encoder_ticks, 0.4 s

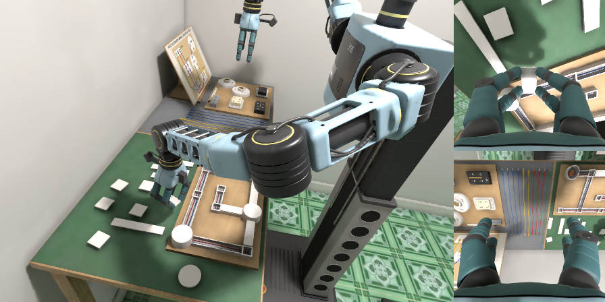R joints -17 128 26 121 -56 75 131, 391 -265 360, 0 0 -100, 0 100 0, 112, tips 19 -66 131, 19 66 131, -19 66 131, -19 -66 131. L joints 73 42 -99 81 -100 68 -72, 514 233 76, 1 0 -100, -41 -91 -1, 19, tips 18 16 130, 19 -18 130, -19 -18 130, -19 17 130. Torso joints 812. Base. Camera 340 716 658, 6 -79 -62, -98 -15 10
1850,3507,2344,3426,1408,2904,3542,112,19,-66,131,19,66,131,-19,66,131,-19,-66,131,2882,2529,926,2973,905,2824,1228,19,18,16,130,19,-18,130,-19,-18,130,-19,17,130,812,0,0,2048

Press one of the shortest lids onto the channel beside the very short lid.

1850,3508,2344,3426,1408,2903,3543,112,19,-66,131,19,66,131,-19,66,131,-19,-66,131,2884,2561,902,3100,870,2822,1112,4,18,-3,122,19,12,115,-19,12,115,-19,-12,114,812,0,0,2048
